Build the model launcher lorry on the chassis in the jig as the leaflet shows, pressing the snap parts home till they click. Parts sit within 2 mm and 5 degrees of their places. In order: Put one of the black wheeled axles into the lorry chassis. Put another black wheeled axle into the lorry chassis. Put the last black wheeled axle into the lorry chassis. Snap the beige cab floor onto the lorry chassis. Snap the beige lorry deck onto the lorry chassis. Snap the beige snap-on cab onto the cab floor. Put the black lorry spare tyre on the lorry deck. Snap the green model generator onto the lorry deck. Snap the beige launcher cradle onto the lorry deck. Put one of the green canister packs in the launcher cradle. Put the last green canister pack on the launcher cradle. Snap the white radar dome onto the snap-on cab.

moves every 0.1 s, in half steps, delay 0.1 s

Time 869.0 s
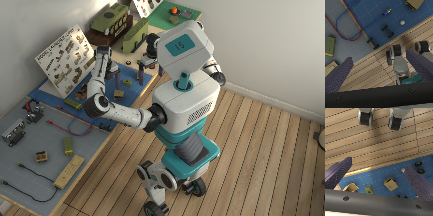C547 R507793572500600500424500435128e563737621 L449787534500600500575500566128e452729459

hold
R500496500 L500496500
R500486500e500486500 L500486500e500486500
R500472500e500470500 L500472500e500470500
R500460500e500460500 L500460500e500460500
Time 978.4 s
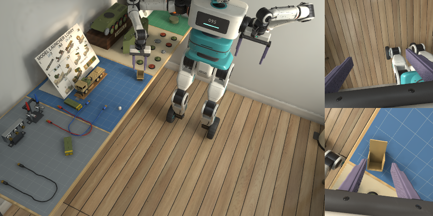C547 R489833639500600500400500498059e472759711 L638754586500600500409500541128e705697619

hold
hold
hold
R500518502
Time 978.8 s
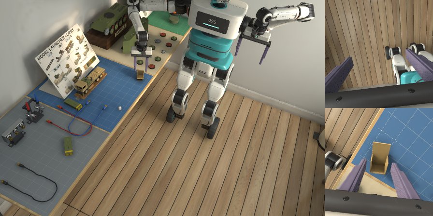C547 R490834638500600500400500498059e472759711 L638754586500600500409500541128e705697619

R498536504500498500500
R498548504
R500550500
R500540500
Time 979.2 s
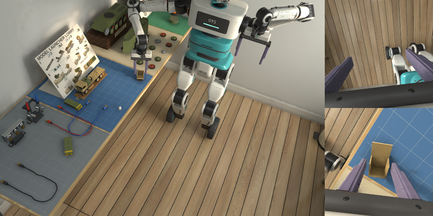C547 R490844639500600500400500497059e473762710 L638754586500600500409500541128e705697619

R500524500
R500510500
R500502500
hold
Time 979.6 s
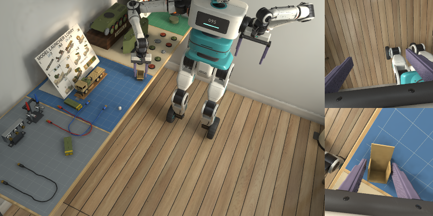C547 R490846639500600500400500497059e473763710 L638754586500600500409500541128e705697619

R500500500500500500484
hold
hold
hold
hold
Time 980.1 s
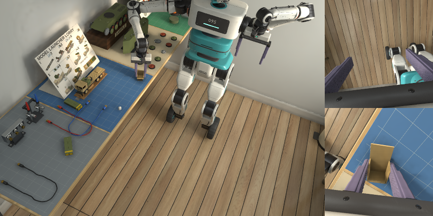C547 R490846639500600500400500497045e473763710 L638754586500600500409500541128e705697619

hold
R500500500500500500496
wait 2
R500478500500500500490
R498456500
R490440506500502500500
R478436514500506500500
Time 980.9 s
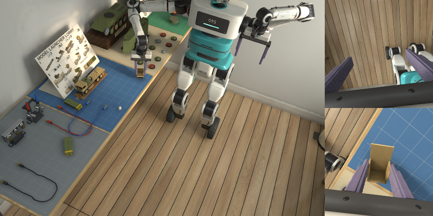C547 R488836640500600500400500498045e473760712 L638754586500600500409500541128e705697619

R454450524500512500500
R432472536500516500500
R420484545502520500500
R414486547502520500500
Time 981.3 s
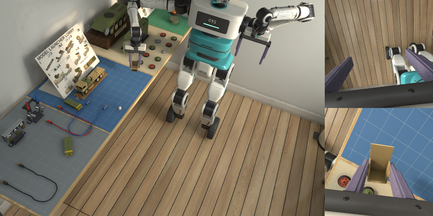C547 R476830647500600500400500509045e473754721 L638754586500600500409500541128e705697619

R412488547500520500500
R412488549500522500500
R412488549500522502500
R412488547500522502500
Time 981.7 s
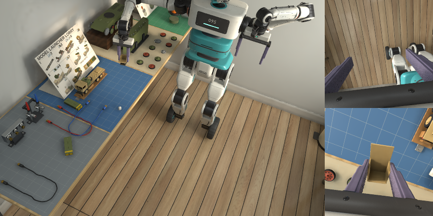C547 R453827659501600500404501527045e475750729 L638754586500600500409500541128e705697619

R412488547500522500500
R418488547502520500500
R434490536502516502500
R454494524500510502500
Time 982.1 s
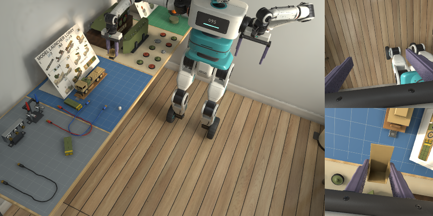C547 R438825667501600500408501540045e476749731 L638754586500600500409500541128e705697619

R478496512500506502500
hold
hold
R500500500
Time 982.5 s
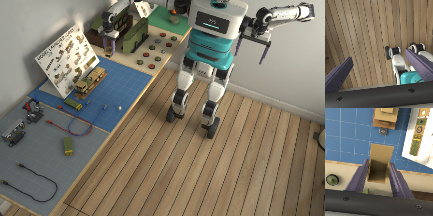C547 R436824668500600500409500542045e476749731 L638754586500600500409500541128e705697619

B502500500
B509500500
B523500500
B538500500
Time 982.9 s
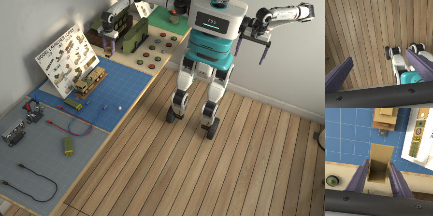C547 R434824665500600499409500542045e474749727 L637754583500600499409500541128e703697615

B549500500
B553500500
B551500500
B543500500
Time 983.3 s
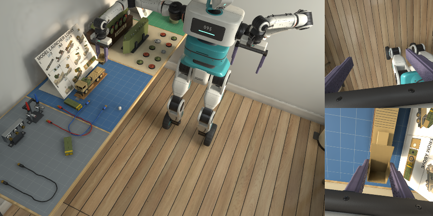C547 R424824644500600500409500542045e465749707 L627754561500600500409500541128e694697595

B530500500
B515500500
hold
hold
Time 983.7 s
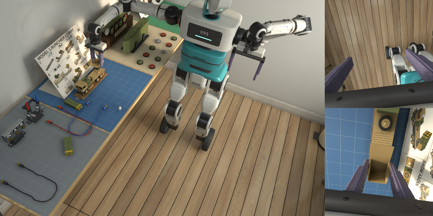C547 R421824636500600500409500542045e461749699 L623754553500600500409500541128e690697587

hold
hold
hold
hold
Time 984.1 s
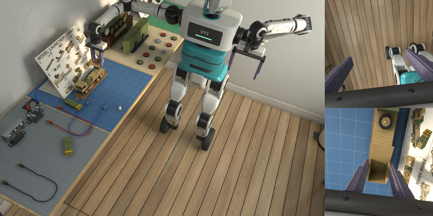C547 R421824636500600500409500542045e461749699 L624754554500600500409500541128e690697587

R500514502
R498528502
R498532500
R498530500
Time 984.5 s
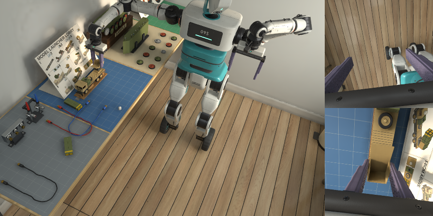C547 R421830637501600500409500542045e461750699 L624754554500600500409500541128e690697587

R500524500
R500516500
R500508500
hold
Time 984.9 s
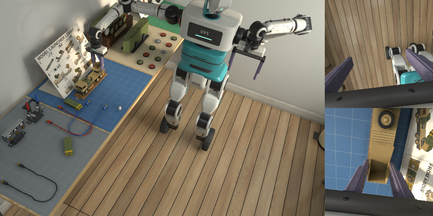C547 R421833637500600500409500542045e461750698 L624754554500600500409500541128e690697587

hold
R500510500
R500518500
R500524500
R500530500
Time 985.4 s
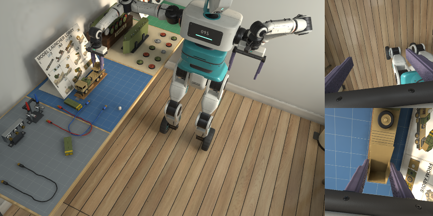C547 R421833637500600500409500542045e461750698 L624754554500600500409500541128e690696587

R500532500
hold
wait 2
R500522500
R500514500
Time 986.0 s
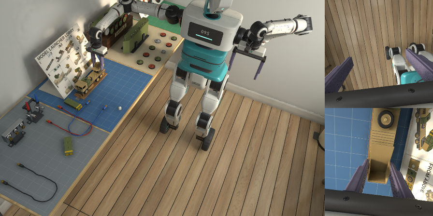C547 R421833637500600500409500542045e461750698 L624754554500600500409500541128e690697587

R500510500
R500506500
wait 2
R500502500
R500498500
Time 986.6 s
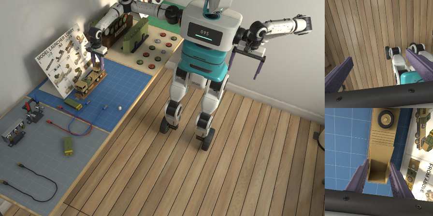C547 R421833637500600500409500542045e461750698 L624754554500600500409500541128e690697587

R500494500
R500492500
hold
hold
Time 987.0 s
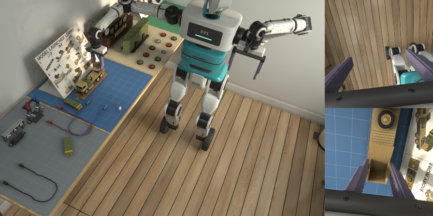C547 R421832637501600501409500542045e461750698 L624754554500600500409500541128e690697587

hold
R500502500
R500506500498500500510
hold
hold
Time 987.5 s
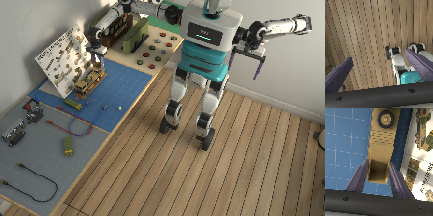C547 R421833637501600500409501542046e461750698 L624754554500600500409500541128e690696587

hold
R500498500
R500478500
R500456498
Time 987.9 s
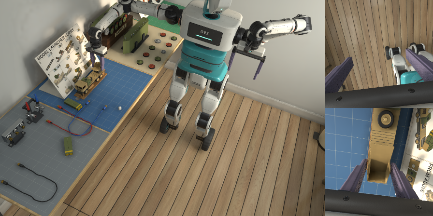C547 R421830637501600500409501542055e461750698 L624754554500600500409500541128e690697587

R508440496502496500497
R522436494504490500500
R544454486506480498500
R566482480510468496500
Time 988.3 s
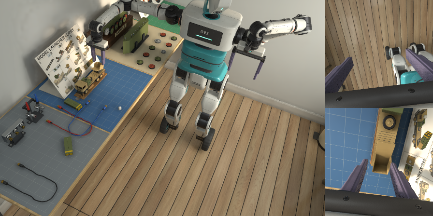C547 R428818634501600503405500531052e461748699 L624754554500600500409500541128e690697587

R580506473512460496500
R586524471512458496500
R584542473512458498500
R580554475512460500500
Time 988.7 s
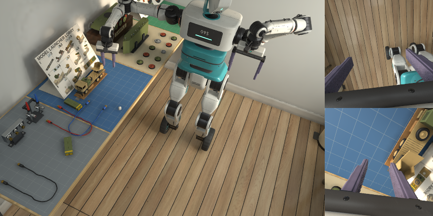C547 R444823629500599512400499503052e460751694 L624754554500600500409500541128e690697587

R576558475512464500500
R570554476510466500500
R556544482508472500500
R540530486504480500500e498516472
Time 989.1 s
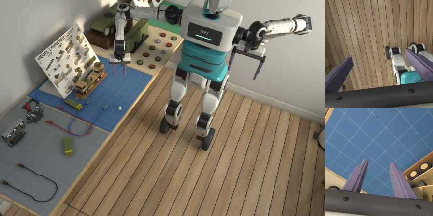C547 R459835624495598519403500477052e459758686 L624754554500600500409500541128e690697587

R522516492502490500500e498504484
hold
hold
hold
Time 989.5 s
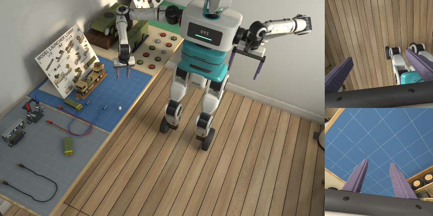C547 R462837623494598520404500473052e458759683 L624754554500600500409500541128e690697587

B501500500
B506500500
B514500500
B522500500
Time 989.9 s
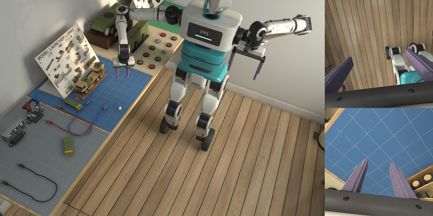C547 R461837621494598520404500473052e457759681 L623754551500600500409500541128e689697584

B529500500
B535500500
B541500500
B547500500
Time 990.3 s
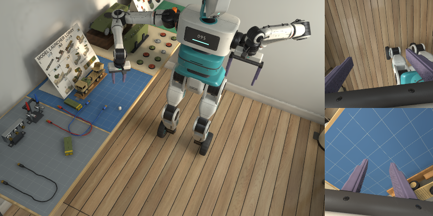C547 R455837607494598520404500473052e451759667 L616754537500600500409500541128e683697571

B552500499
B557500499
B561500500
B564500500
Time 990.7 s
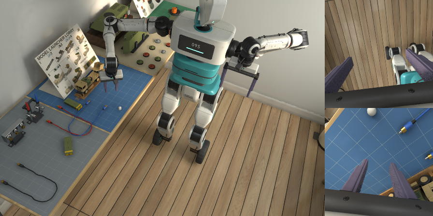C547 R443837581494598520404500473052e441759644 L604754511500600500409500541128e672697548

B566500500
B568500500
B569500500
B570500499
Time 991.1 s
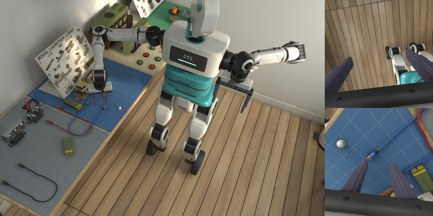C547 R431837556494598520404500473052e428759617 L593754487500600500409500541128e660697520

B570500499
B568500500
B566500500
B563500500
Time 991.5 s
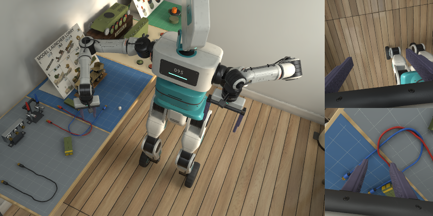C547 R417837525494598520404500473052e415759589 L579754455500600500409500541128e647697492

B560500499
B556500499
B551500500
B546500500
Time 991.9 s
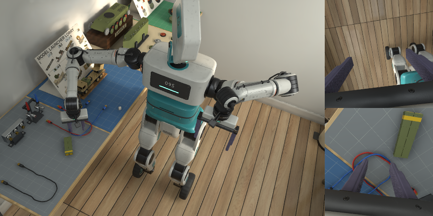C547 R408837506494598520404500473052e405759566 L569754435500600500409500541128e636697469

B540500500
B533500500
B527500500
B520500500
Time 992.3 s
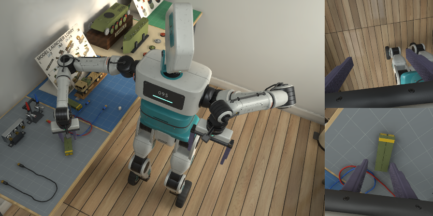C547 R402837492494598520404500474052e398759552 L563754421500600500409500541128e630697455

B513500500
B506500500
hold
hold
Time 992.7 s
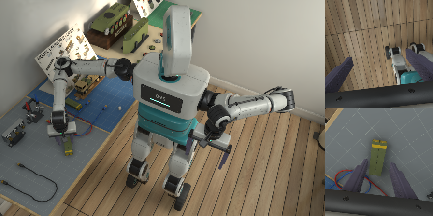C547 R400837489494598520404500473052e397759549 L562754418500600500409500541128e628697451

hold
hold
R502518506
R504536510500498500500
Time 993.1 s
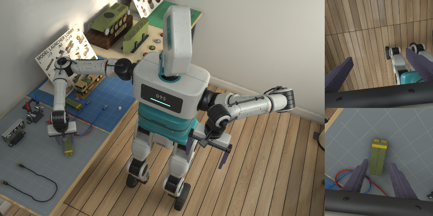C547 R401840489494598520404500473052e397759549 L562754418500600500409500541128e629697451

R504548508
R502552504
R500542502
R500526498
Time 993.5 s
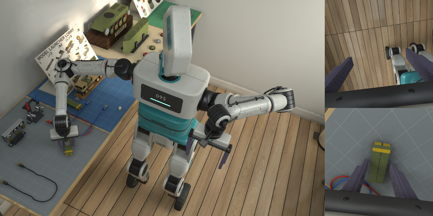C547 R401849490494598520404500473052e397762549 L562754418500600500409500541128e628697451

R500512498
R500504500
hold
R500500502500500500485
hold
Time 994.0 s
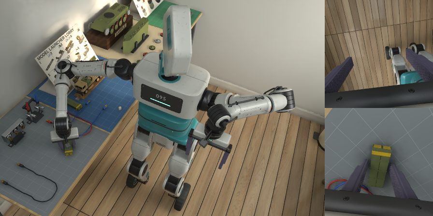C547 R401850490494598520404500473052e398763548 L562754418500600500409500541128e628697451

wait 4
R500500500500500500496
hold
hold
R500476500
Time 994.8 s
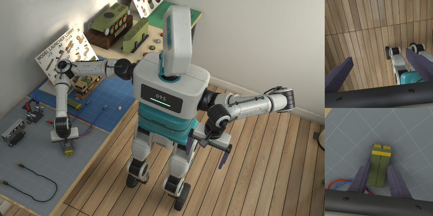C547 R401850490494598520404500473039e398763548 L562754418500600500409500541128e628697451

R500450500
R496432510498504498500
R490426526496510498500
R480438548490520498500
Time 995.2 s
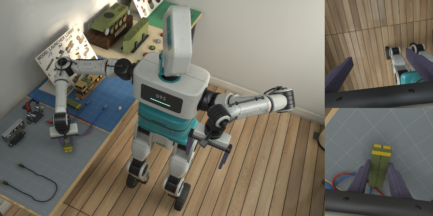C547 R400839492495598518403500475039e398756555 L562754418500600500409500541128e628697451

R474454568484528496500
R469460580480530496500
R467460584480532498500
R467460582482532500500e567434598
